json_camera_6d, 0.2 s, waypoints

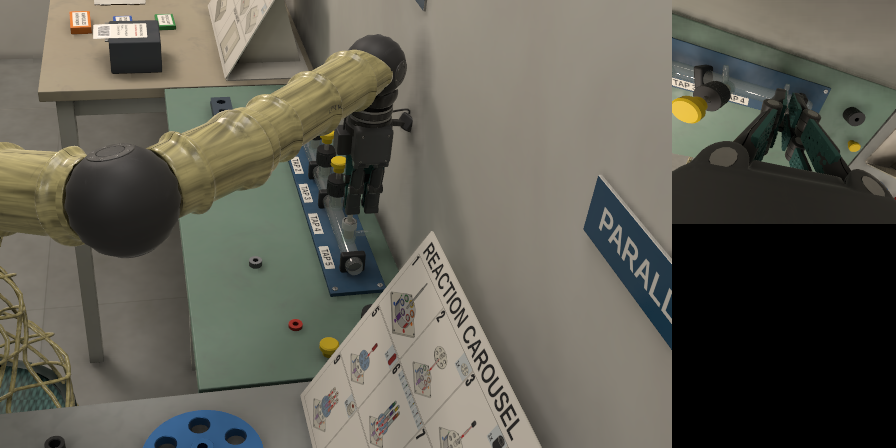R 39 -36 1383, -7 81 58, 21 58 -79, 6. Camera 881, 7 -81 -58
{"arm": {"position": [0.039, -0.036, 1.383], "rotation": [0.976, -0.064, 0.209, 0.206, 0.580, -0.788], "gripper": 0.006}}

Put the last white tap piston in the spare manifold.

{"arm": {"position": [0.039, -0.036, 1.384], "rotation": [0.976, -0.064, 0.209, 0.206, 0.580, -0.788], "gripper": 0.036}}
